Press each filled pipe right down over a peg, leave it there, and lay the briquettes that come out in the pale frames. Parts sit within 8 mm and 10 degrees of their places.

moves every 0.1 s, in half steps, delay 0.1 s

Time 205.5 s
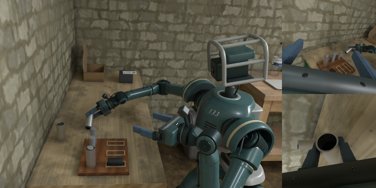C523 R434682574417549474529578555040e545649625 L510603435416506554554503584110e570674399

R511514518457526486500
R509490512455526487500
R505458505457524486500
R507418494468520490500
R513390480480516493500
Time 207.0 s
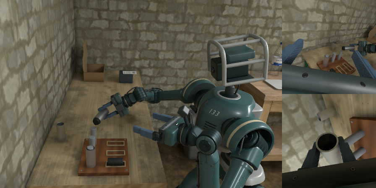C523 R459655534414549487550586495040e529658608 L510603435416506554554503584110e570674399

R511500480
hold
hold
R492504492507494502500
R485510481515490502500
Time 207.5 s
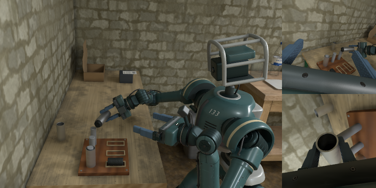C523 R461655530414549488550587494040e526659603 L510603435416506554554503584110e570674399

R478512471526486504500
R477510467533482506500
R477502467539478506500
R480492470541476508500
R483482473541476508500
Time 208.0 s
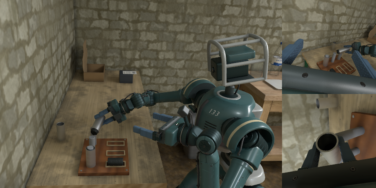C523 R455657523414549488545585526040e521658597 L510603435416507554554503584110e570674399

R486480477541476508500
R486480479541476508500
R488480476541476508500
R490480476543476507500
R493480473543476505500
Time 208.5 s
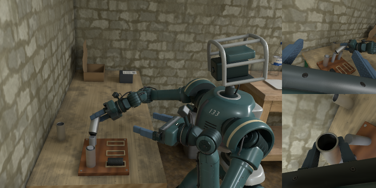C523 R451653516413549488530570565040e516650593 L510603435416506554554503584110e570674399

R493482473541476506500
R494484470541476508500
R496488470541476508500
R498490469543476507500
R500492469543476507500
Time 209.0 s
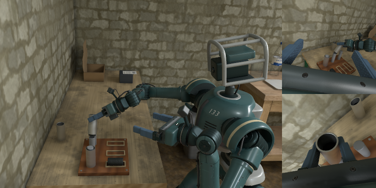C523 R449649509414549488509539592040e512642587 L510603435416506554554503584110e570674399

R500494469541478508500
R501498473537480507500
R502500477532482504500
R502500483526486504500
R501500489517490502500
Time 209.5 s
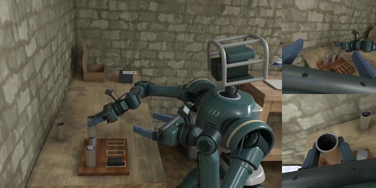C523 R449648502414549488490506599040e509636581 L510603435416506554554503584110e570674399

R501500496
R501498498502498499500
hold
R500498500
R501500502
R499508502
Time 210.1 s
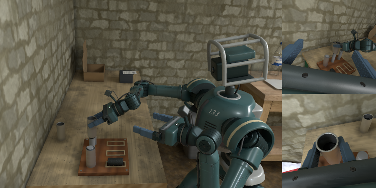C523 R450648500414549488486500599040e509635580 L510603435416506554554503584110e570674399

R500516500
R500522500
R500524500
R500534500
R500544500
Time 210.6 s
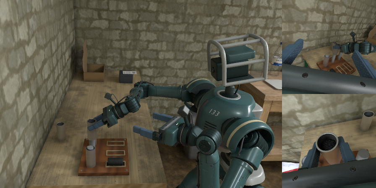C523 R449652501414549488486500599040e509637580 L510603435416506554554503584110e570674399

R500552500
R500552500
R500554500
R500552500
R502542499
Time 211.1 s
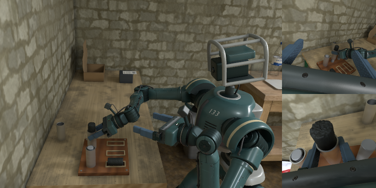C523 R449666501414549488486500599040e510644581 L510603435416506554554503584110e570674399

R502532499
R500522500
R500516500
hold
R502500499
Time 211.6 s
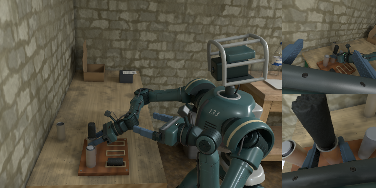C523 R449674501414549488486500599040e511648581 L510603435416506554554503584110e570674399

hold
hold
R500500500500500500510
R500500500500500500507
hold
hold
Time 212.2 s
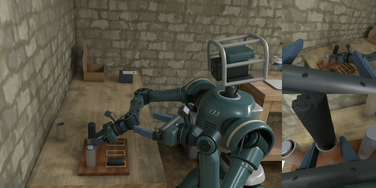C523 R449674501414549488486500599047e511648581 L510603435416506554554503584110e570674399

R500498500499500504506
R500492500499500511500
R500484500497500519500
R501476502495500528500e502500506
R501468502495500536500e503508505
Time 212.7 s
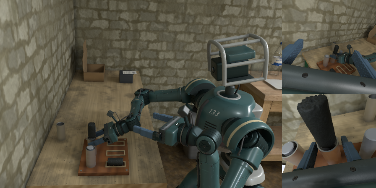C523 R449671501409540487486500599053e511648581 L510603435416506554554503584110e570674399

R502460501493500543500e505514505
R504460501492500548500e505516503
R504458501492500548500
R504462501493500545500
R506468500496500538500
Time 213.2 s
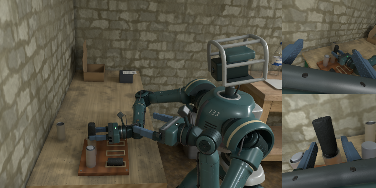C523 R450661501401500486486500599053e512651583 L510603435416506554554503584110e570674399

R506476500497500528500
R502484501496502518500
R500492500498502509500
R500498500499500504500
hold
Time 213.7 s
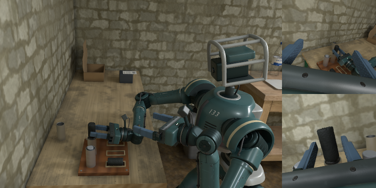C523 R451657501403481487487500599053e513654582 L510603435416506554554503584110e570674399

hold
hold
R500500500500500500477
hold
hold
hold
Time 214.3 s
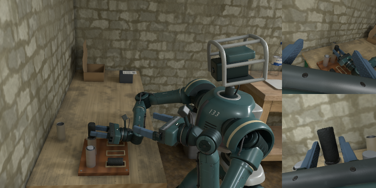C523 R451657501403481486486500599039e513654582 L510603435416506554554503584110e570674399

hold
hold
R502496499500500494500
R504488501502500485500
R511488501504500474500
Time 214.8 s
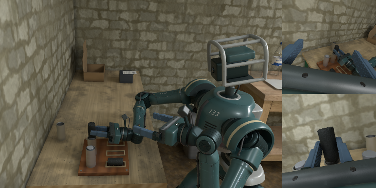C523 R451656501402484486486500599033e513653582 L510603435416506554554503584110e570674399

R521500503505502464500
R530510503505502457500
R534512504508502452500
R536512503507502449500
R538514503507502449500
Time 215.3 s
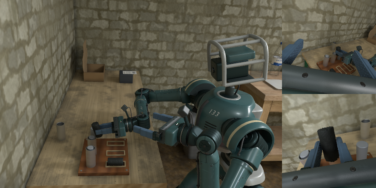C523 R458657502403521488488500599033e512649583 L510603435416506554554503584110e570674399

R538518503507502449500
R538522503507502449500e492478486
R536530503507502447500
R534538504505502447500
R532548504505502447500
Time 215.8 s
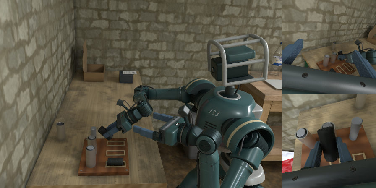C523 R468663502423563492490500599033e510643581 L510603435416506554554503584110e570674399

R532554502505502449500
R531554500505502449500
R532552502505502449500
R530546503506502451500
R526540504503500458500
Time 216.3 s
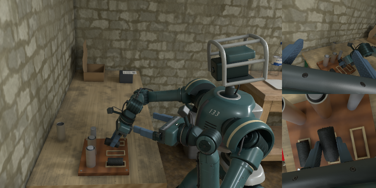C523 R476677503460592496492500600033e510646577 L510603435416506554554503584110e570674399

R519528501503500470500
R513520501503500481500e498498494
R508510500501500489500e497492497
hold
R501500502
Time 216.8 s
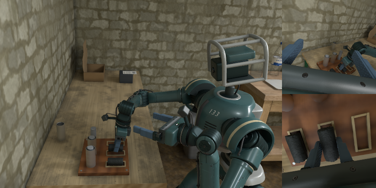C523 R480682503481598498492500600033e509647574 L510603435416506554554503584110e570674399

R500500500500500500500
hold
R499506498
R498514499
R498520499
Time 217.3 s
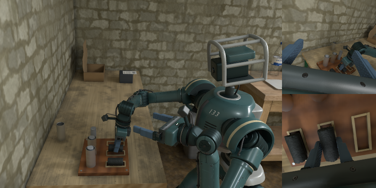C523 R480683503481598498492500600033e509647574 L510603435416506554554503584110e570674399

R500518500
R500514500500500500517
hold
hold
hold
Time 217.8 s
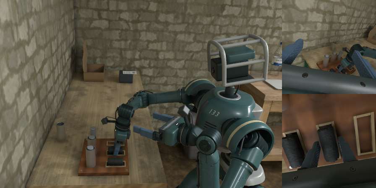C523 R480687503481598498492500600046e510649575 L510603435416506554554503584110e570674399

hold
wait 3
R500476500500500500516
R500448500501500502500
R498416501500500508500e488434503
R495396503500500515500e489404513
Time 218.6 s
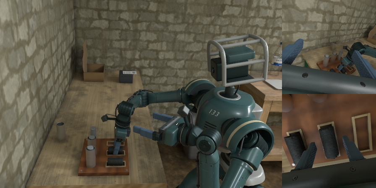C523 R480681503480598498492500600064e509647574 L510603435416506554554503584110e570674399

R476388512497498521500e495410520
R453402525495496528500
R418446544494494533500
R393490559493490537500
R381516566493488537500
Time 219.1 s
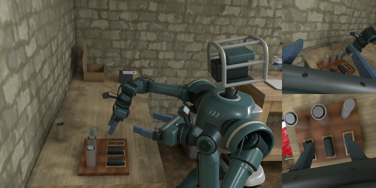C523 R470657508460591494489501599066e509630581 L510603435416506554554503584110e569674399

R380518564492488539500
R382518564492490539500
R383518566492490539500
R383516566491488537500
R388514562491488537500
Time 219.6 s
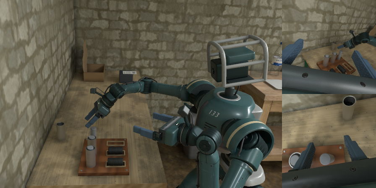C523 R439662526433572484479502598066e515637596 L510603435416506554554503584110e569674399

R405512554494490533500e516516521
R424512542494494526500
R447508528497496519500
R469508516497498511500
R486502508
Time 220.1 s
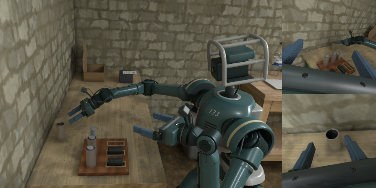C523 R417665539418552475471500596066e519642601 L510603435416506554554504584110e570674399

R497500503501500502500
R500500500
hold
R498504499
R488518495
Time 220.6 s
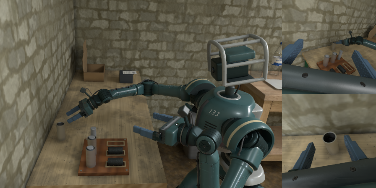C523 R415665540417550474470499595066e519642601 L510603435416506554554503584110e570674399

R475536490
R464552489
R457558486498500501491
R459546486
R466532488
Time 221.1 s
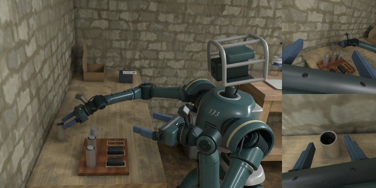C523 R408675537417550474470500595062e515646594 L510603435416506554554503584110e570674399

R482514494
R494504500
hold
R500500500500500500476
hold
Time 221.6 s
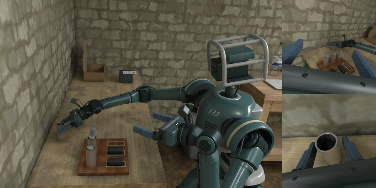C523 R404679536417550474470500595057e513647588 L510603435416506554554503584110e570674399

hold
hold
R500500500
hold
hold
R500500500500500500490
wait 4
R499498504493504498500
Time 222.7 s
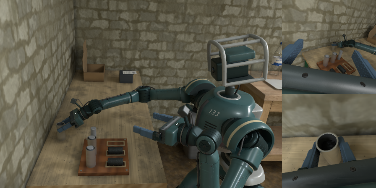C523 R404679536417550474470500595041e513647588 L510603435416506554554503584110e570674399

R497496511484510496500
R497494519473516493500
R496492524464520491500
R494494526460522490500
R495496528458524488500
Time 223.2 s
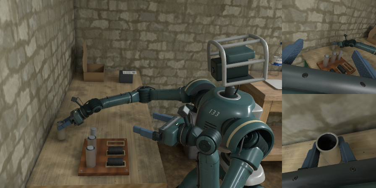C523 R403678539417549474481518596041e514648590 L510603435416506554554503584110e570674399

R497500530455526487500
R499502529455526487500
R501506529457524486500
R501506527457524486500
R503510528457524484500
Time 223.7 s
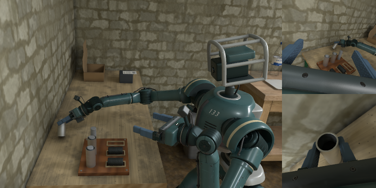C523 R402679547416548474506555583041e516652592 L510603435416506554554503584110e570674399

R505512526457524484500
R507514525457524486500
R507516521457526486500
R509516520455526487500
R511512518455524487500
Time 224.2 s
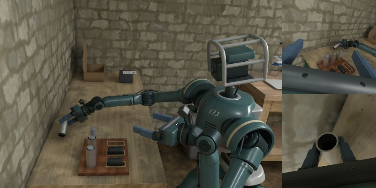C523 R404683553417549474531580551041e519656595 L510603435416506554554503584110e570674399

R509488512457524486500
R508454506459524486500
R513412501468520490500
R526388497480516495500
R554390494487514497500
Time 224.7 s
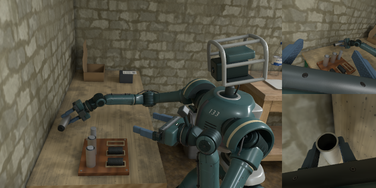C523 R406676556417549475548587512041e521657598 L510603435416506554554503584110e570674399

R585412492489514497500
R609442490493512498500
R623468487496510499500
R628490485498510499500
R628500485499510498500
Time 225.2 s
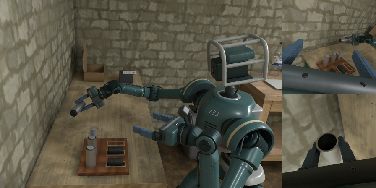C523 R429655554415548481550587498041e529654610 L510603435416506554555503584110e570674399

R616504486500508500500
R600504488500506500500e530486529
R572504491499504498500
R546504494499504498500
R524504496
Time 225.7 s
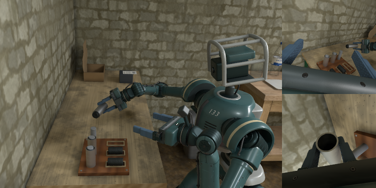C523 R456654551413548487549587494041e538652620 L510603435416506554555503584110e570674399

hold
hold
hold
R494506491507496502500
R485512481516490504500
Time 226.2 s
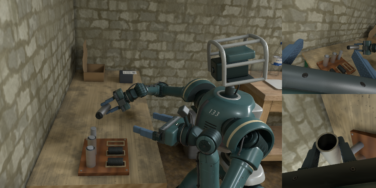C523 R459655550414549488550587494041e539652620 L510603435416506554554503584110e570674399

R476514473526486506500
R475510467533482506500
R477500469537478507500
R480490470541476506500
R483484473543476507500
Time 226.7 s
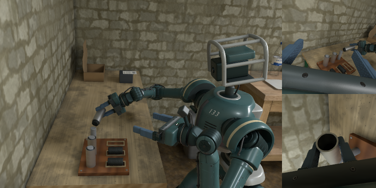C523 R453657543413549488544586526041e533654614 L510603435416507554554503584110e570674399

R485482475541476508500
R486480479541476508500
R488478476541476508500
R490478476543478507500
R493480473543476507500
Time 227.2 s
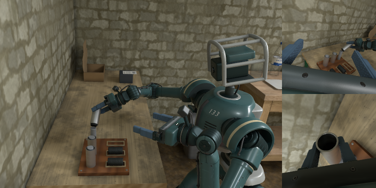C523 R449653537413548488530569566041e526650609 L510603435416506554554503584110e570674399

R495482472541476508500
R494484470541476508500
R496486470541476508500
R498490469543476507500
R500494469543476505500
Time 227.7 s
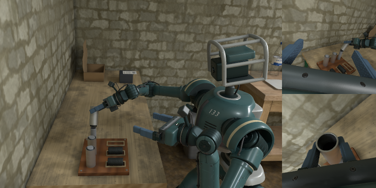C523 R448649529413548488509539592041e521645603 L510603435416506554554503584110e570674399

R500496469541478506500
R501498473537480507500
R502498477533482506500
R502500483526486504500
R501500487517490502500
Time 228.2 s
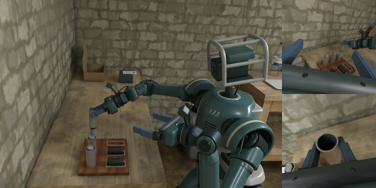C523 R448648522413548488489506599041e517641598 L510603435416506554554503584110e570674399

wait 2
R500498500500500500500
hold
R502500499
R502508499
R500516500
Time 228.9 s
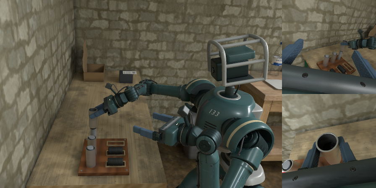C523 R448648521414549488486500599041e516640597 L510603435416506554554503584110e570674399

R500520500
R500524500
R500534500
R500546500
R500552500
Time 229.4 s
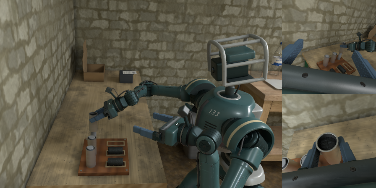C523 R448654521414549488486500599041e517643597 L510603435416506554554503584110e570674399

R500554500
R500552500
R502550499
R502544499
R500532500
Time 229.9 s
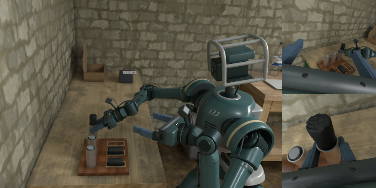C523 R448668521413549488486500599041e519649598 L510603435416506554554503584110e570674399

R500522500
R500516500
hold
R500500500
hold
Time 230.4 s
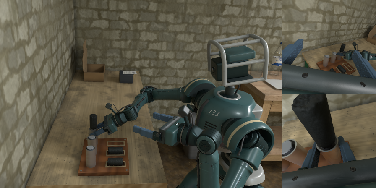C523 R448674521413549488486500599041e519651598 L510603435416506554554503584110e570674399

hold
R500500500500500500510
R500500500500500500506
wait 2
R500496500499500504506
R500492500499500511500
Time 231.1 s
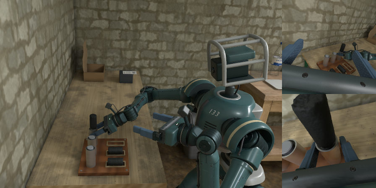C523 R448674521413549488486500599047e519651598 L510603435416506554554503584110e570674399

R501484502497500519500
R501476502497500528500
R502468501495500536500
R502462499493500543500
R504460501492500548500e512520505
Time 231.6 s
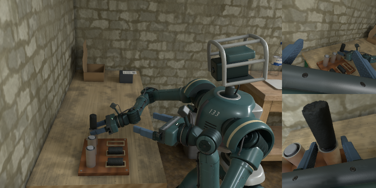C523 R448669521405530487486500599053e521654600 L510603435416506554554503584110e570674399

R504458501492500548500e509518502
R506462500493500545500e508518498
R506468500496500538500
R504476501495500528500
R502484501496500518500
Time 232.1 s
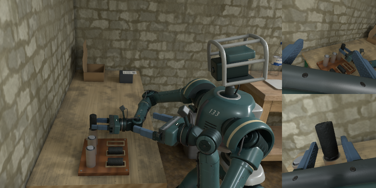C523 R449659521402490486486500599053e524658600 L510603435416506554554503584110e570674399

R500490500499500511500
hold
R500500500
hold
hold
R500500500500502500478
